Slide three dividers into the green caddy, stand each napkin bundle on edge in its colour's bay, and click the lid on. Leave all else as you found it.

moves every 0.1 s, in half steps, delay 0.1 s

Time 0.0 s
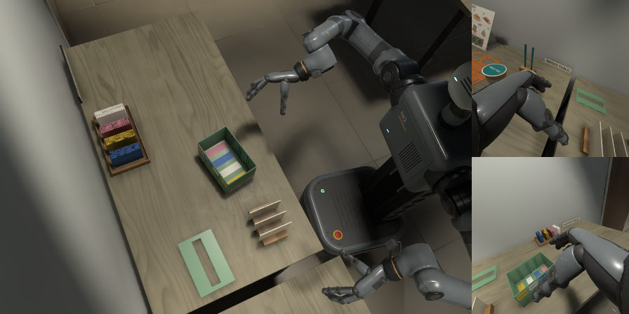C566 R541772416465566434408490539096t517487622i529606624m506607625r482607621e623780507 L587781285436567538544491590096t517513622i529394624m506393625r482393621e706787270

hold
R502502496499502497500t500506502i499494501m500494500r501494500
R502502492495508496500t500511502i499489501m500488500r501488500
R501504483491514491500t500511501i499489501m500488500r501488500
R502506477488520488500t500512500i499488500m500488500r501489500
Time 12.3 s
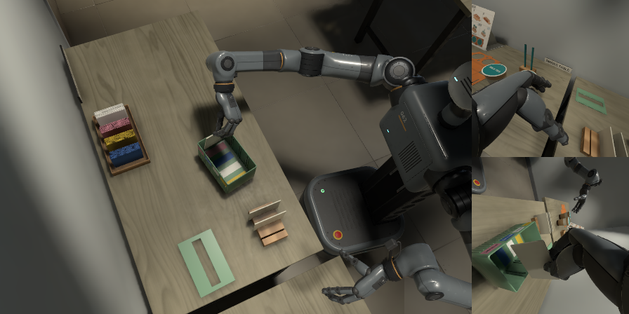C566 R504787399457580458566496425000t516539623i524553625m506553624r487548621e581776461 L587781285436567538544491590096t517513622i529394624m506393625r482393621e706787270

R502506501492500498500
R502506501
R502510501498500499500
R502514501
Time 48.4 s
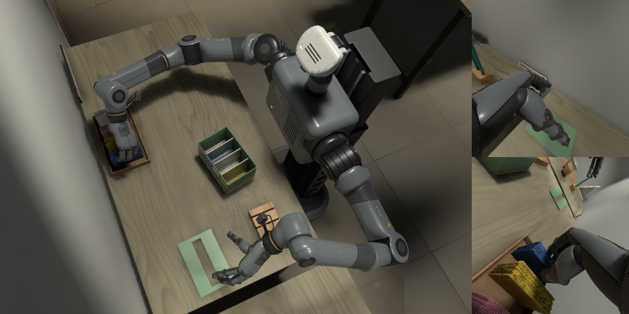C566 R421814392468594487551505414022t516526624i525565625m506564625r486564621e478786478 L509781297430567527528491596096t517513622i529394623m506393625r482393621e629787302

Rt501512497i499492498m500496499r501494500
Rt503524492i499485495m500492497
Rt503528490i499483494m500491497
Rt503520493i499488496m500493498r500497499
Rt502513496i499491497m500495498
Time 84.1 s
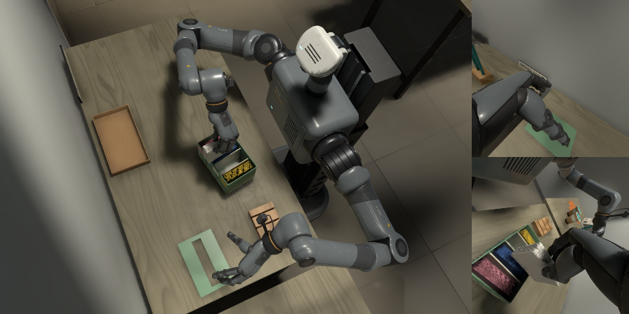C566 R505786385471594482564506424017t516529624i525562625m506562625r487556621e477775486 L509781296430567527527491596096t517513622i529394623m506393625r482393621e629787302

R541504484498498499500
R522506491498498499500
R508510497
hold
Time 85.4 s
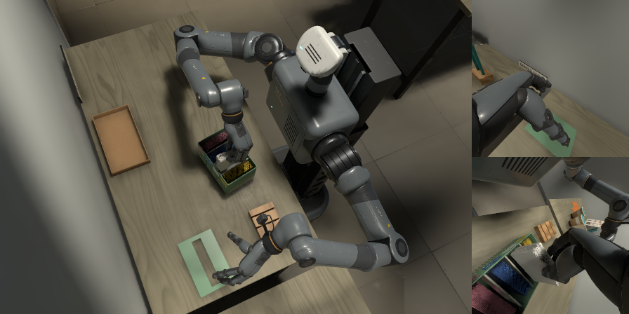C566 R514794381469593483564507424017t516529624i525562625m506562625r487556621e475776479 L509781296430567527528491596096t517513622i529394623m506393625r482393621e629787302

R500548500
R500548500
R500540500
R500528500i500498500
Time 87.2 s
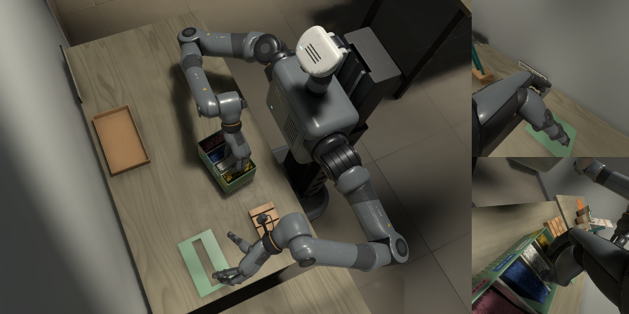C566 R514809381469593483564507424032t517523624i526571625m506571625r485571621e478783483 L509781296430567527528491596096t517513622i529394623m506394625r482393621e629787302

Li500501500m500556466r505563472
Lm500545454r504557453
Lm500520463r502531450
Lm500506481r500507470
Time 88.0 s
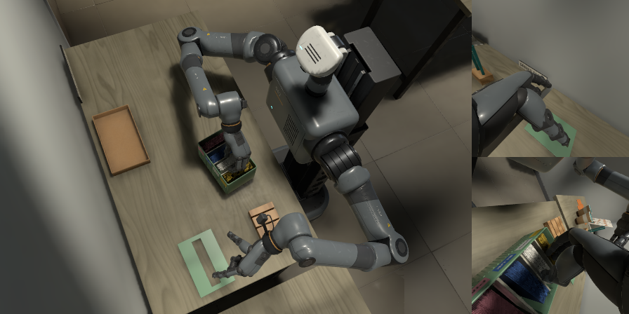C566 R514808381469593483564507424032t517523624i526571625m506571625r485571621e478783483 L509781297430567527528491596071t517513622i529395624m506456575r487459568e629787302

R493460510t500494500i501505500m500506500r499506500 L485516499492510489500i499515498
R484448528t500491500i501509500m500509500r499509500 L480522499487516485500t500490501i499512493
R471452551 L476526500483520481500t500491496i500506493
R461468572 L471530501481522480500t500490492i500504493
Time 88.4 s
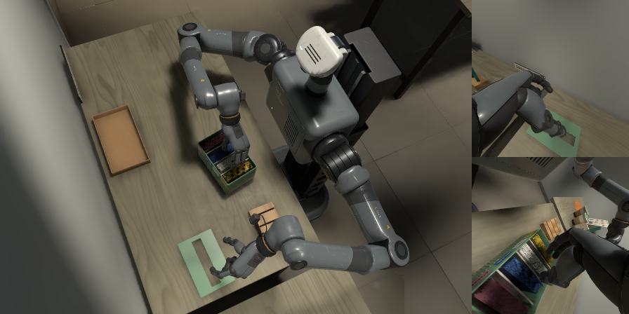C566 R512799385469593482564507424044t517517624i526577625m506577625r485577621e478779485 L506785296439574527536495593049t517501624i527415620m506457575r487459567e627783300

R455480585r500502500 L468532502481522480500t500489487i500504493
R453486590500500500500 L468532502482522478500t500495493
R451488590e586486607 L469532501480522477500t500496493
R452488588500502500500e592488590 L470532499479522479500t500495500i500506498m500500499r500500499
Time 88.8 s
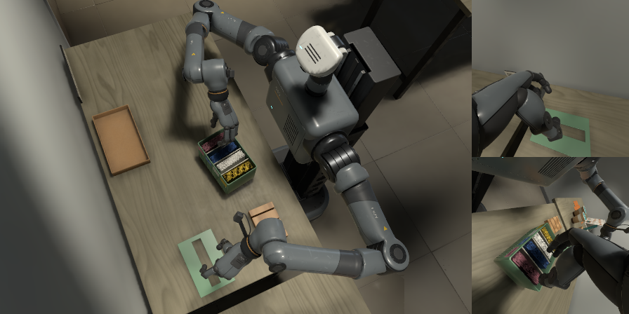C566 R502795404469593482564507424050t517514623i527580625m506580625r484580621e490775507 L499792297457587525551501586035t517489613i527420612m506457575r487459567e621772294

R451488590e587504568 L470534499481522480500t500499497i500500499m500499500r500501500
R450488591e580528551 L470534499482522478500
R451488590e566544534 L470534499482522478500r500500501
R452488588e556544522 L468534502481524480500
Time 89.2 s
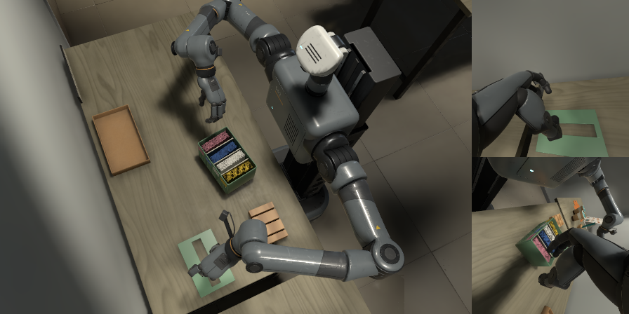C566 R492791423468593481564507424050t517514623i527580625m506580625r484580621e509777523 L493800296476596517565503576033t517487610i527421611m506456575r487460567e611759291

R456490583e543538512 L468536502481524480500m500501500
R460490574 L470534503481522480500
R467492560 L476528504484518482500
R478496542 L481522502489512486500
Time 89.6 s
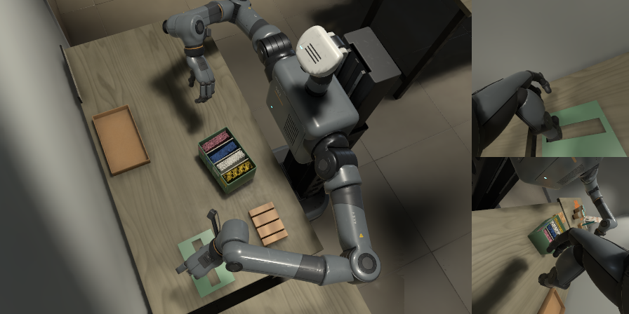C566 R483789440468593482564507424050t517514624i527580625m506580625r484580621e519785527 L487808296493600506577502563033t517488610i527420611m506456575r487460567e598767288

R486498524 L486516502491510491500
L490510502494508495500
R499500502 L496506500495504496500
hold
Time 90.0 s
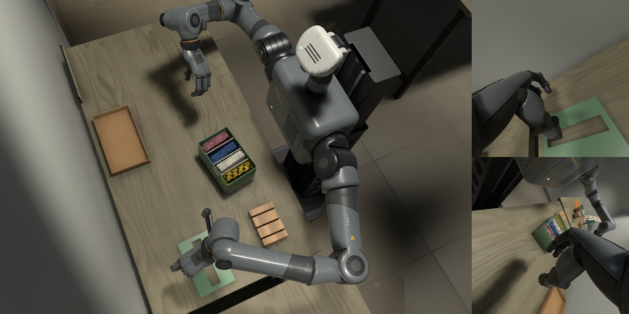C566 R481788444468593482564507424050t517514623i527580625m506580625r484580621e521786527 L485811296500600500582500558033t517488610i527420611m506457575r487460567e592771287

hold
hold
L503516499
L506536496
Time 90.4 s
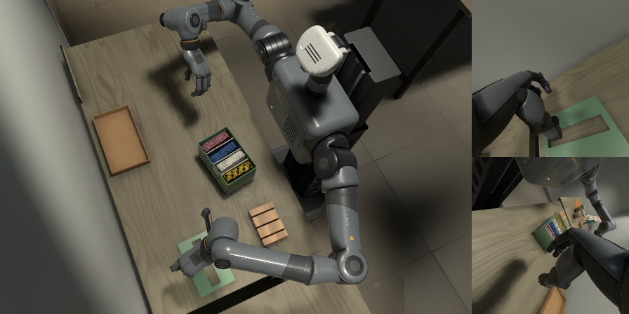C566 R481788444468593482564507424050t517514624i527580625m506580625r484580621e521786527 L485811296500600500582500558033t517488610i527420611m506457575r487460567e591771287

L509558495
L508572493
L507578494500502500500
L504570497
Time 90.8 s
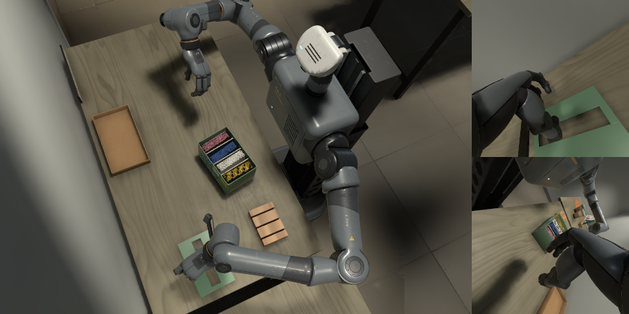C566 R481788444468593483564507424050t517514624i527580625m506580625r484580621e521786527 L486824295501600500582500557033t517488610i527420611m506457575r487460567e593774288

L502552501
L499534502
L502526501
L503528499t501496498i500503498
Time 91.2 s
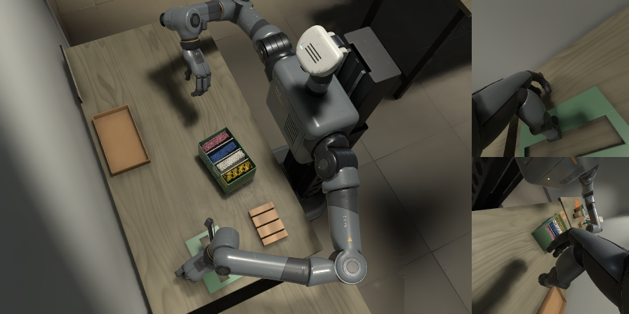C566 R481788444468593482564507424050t517514624i527580625m506580625r484580621e521786527 L486833295500600500582500557033t517487609i527420611m506457575r487460567e593778289

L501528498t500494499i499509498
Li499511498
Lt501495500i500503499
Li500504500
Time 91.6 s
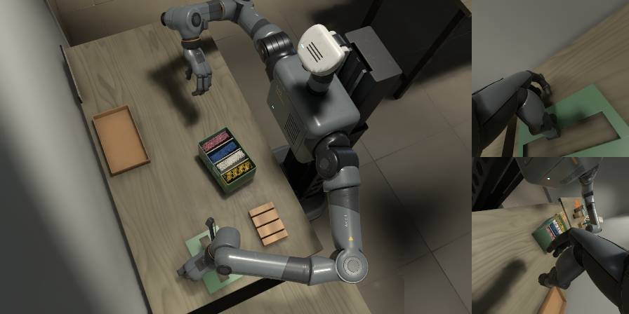C566 R481788445468593482564507424050t517514624i527580625m506580625r484580621e521786527 L487834296500600500582499557024t516484607i526429609m506457575r487460567e594778289

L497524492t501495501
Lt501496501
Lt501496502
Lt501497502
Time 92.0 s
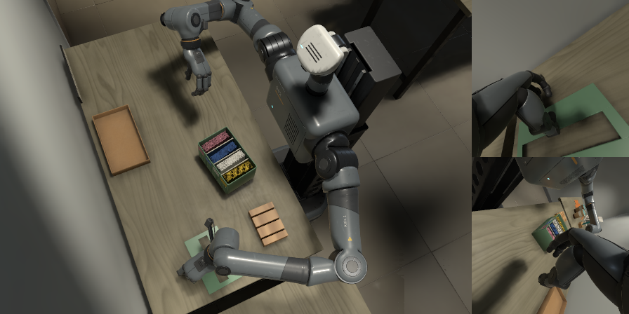C566 R481788445468593482564507424050t517514624i527580625m506580625r484580621e521786527 L486834295501600500582499557019t517480606i526431609m506457575r487460567e593778289

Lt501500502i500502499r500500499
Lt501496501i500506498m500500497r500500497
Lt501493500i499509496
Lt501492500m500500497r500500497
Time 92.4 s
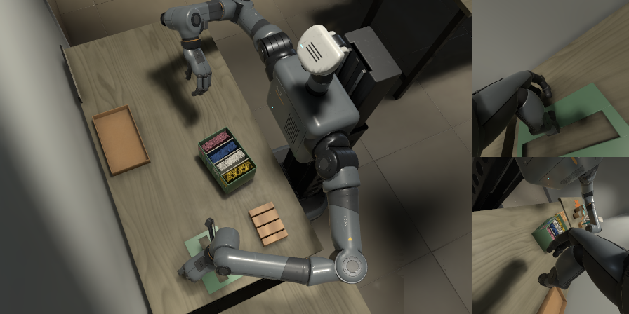C566 R481788445468593482564507424050t517514624i527580625m506580625r484580621e521786527 L487834295501600500582499557016t517477605i526435608m506457574r487460565e593778289

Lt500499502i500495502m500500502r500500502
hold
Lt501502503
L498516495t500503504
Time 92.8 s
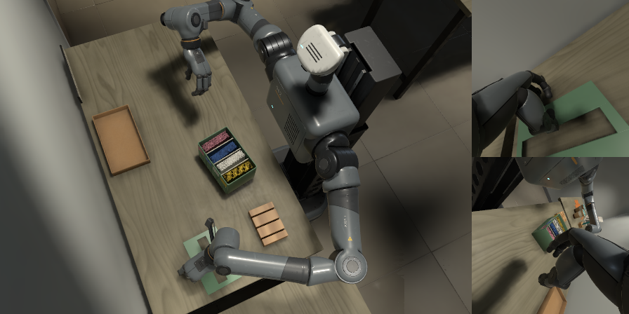C566 R481788445468593482564507424050t517514624i527580625m506580625r484580621e521786527 L487835295500600500582500557013t517474604i526433609m506457574r487460566e593778289

L500504496i500499500
L501492498t500507506i500497500e504500500
L510484502499498502500t500512505i501491500
L522478510499496502500t500517505i501489502
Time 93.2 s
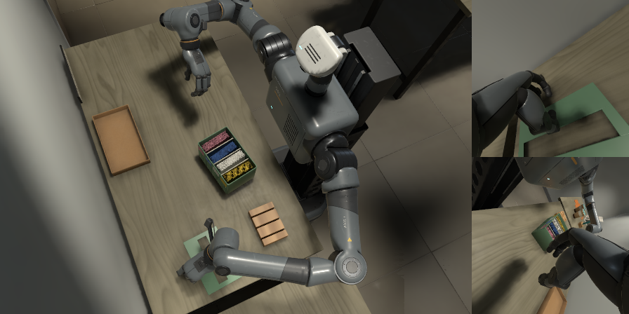C566 R481789444469593483564507424050t517514624i527580625m506580625r484580621e521787527 L486833295501600500582499557018t517478609i526430609m506457575r487460567e594778289

L523482511499494502500
L518494509500496500500t500504500
L511500505t500497498i500499501
L505500503
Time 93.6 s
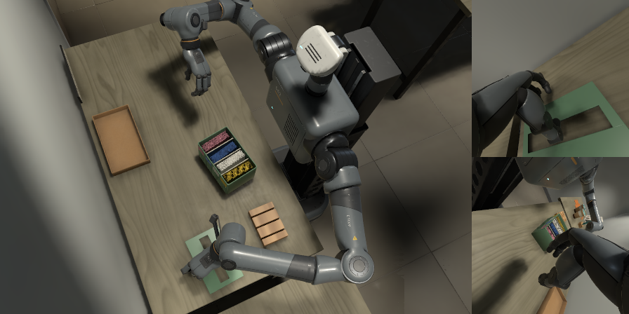C566 R481788444468593482564507424050t517514624i527580625m506580625r484580621e521786527 L491831297500600500580500559036t518491612i527420611m506457575r487460567e597775288

L504500502500498500500
hold
hold
hold
L505506503
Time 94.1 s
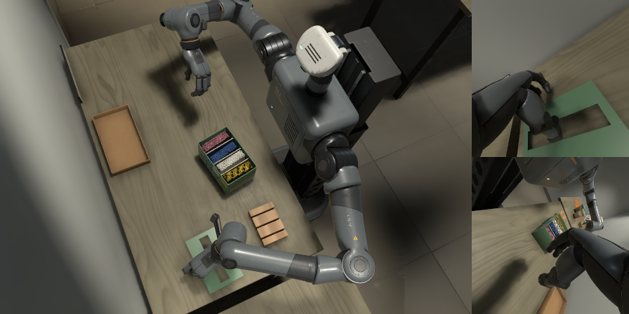C566 R481788444468593482564507424050t517514624i527580625m506580625r484580621e521786527 L492831297500600500580500560033t518487610i527420612m506457575r487460567e598774288

L509510504
L509516504
L505520503500498500500
L502522501
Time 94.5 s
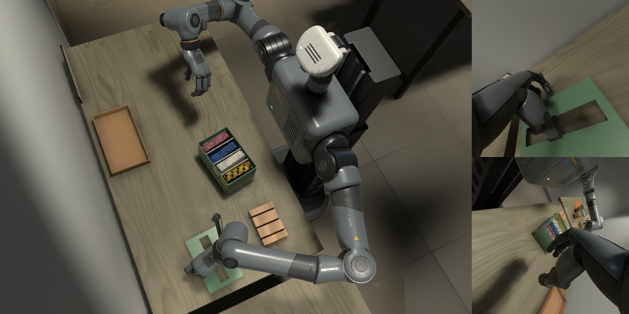C566 R481788444468593482564507424050t517514624i527580625m506580625r484580621e521786527 L493833298500600500580500560033t518487610i527420612m506457575r487460567e599774289

L500520500
L500514500
Lt500497498i500502498
Lt500491498i499508498
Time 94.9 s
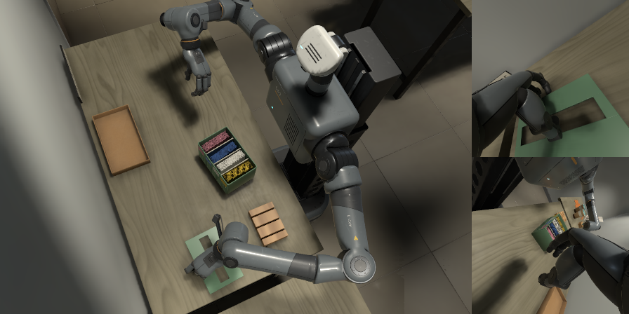C566 R481788444468593482564507424050t517514624i527580625m506580625r484580621e521786527 L493835298499600500579501561033t517487610i527420611m506457575r487460567e599776289

Lt500495500i500502500
Lt501494499i500504499m500500498r500500498
Lt501492499i500507498m500500497r500500497
Lt501491498i500508497
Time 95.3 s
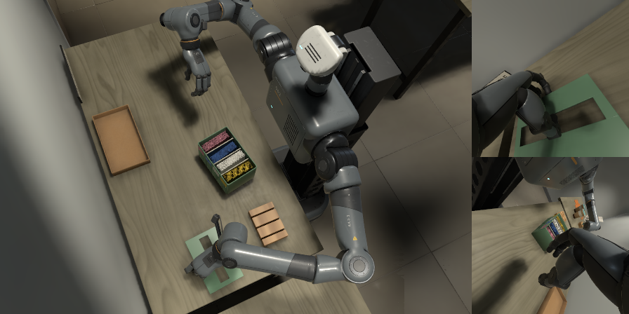C566 R481788444468593482564507424050t517514624i527580625m506580625r484580621e521786527 L493836298500600500579500561027t517484609i527424610m506457575r487460566e598776289

Lt501489497i499510496m500500497r500500497
Lt501489497i499510496m500500497r500500497
Li499510497m500500497
Lm500500497r500500497
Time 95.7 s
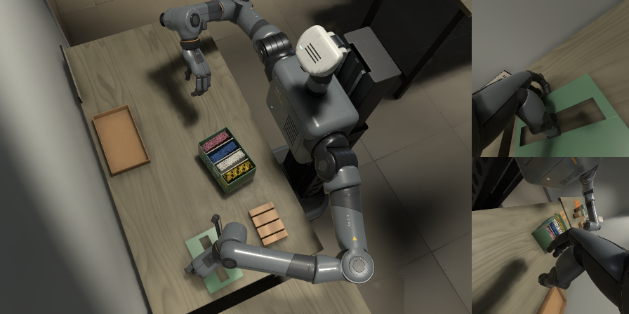C566 R481788444468593482564507424050t517514624i527580625m506580625r484580621e521786527 L493836298501600500579499561024t517482608i526426609m506456571r487459562e598776289

Lm500500497
L503506499
L503498499m500500497r500499497
L503488499
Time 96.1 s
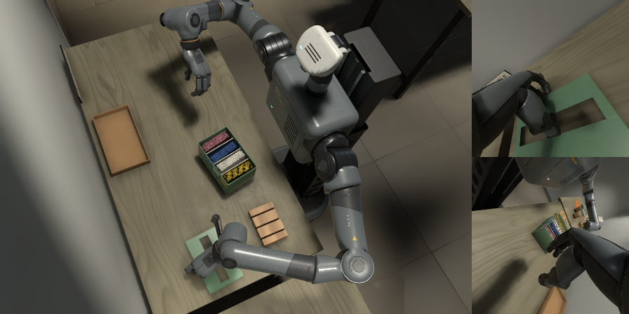C566 R481788444468593482564507424050t517514624i527580625m506580625r484580621e521786527 L493836298501600500579499561024t517482608i526426609m506456567r487459560e598776289

L500474500
L500460500m500499498r500499499
L500438500
L499420502
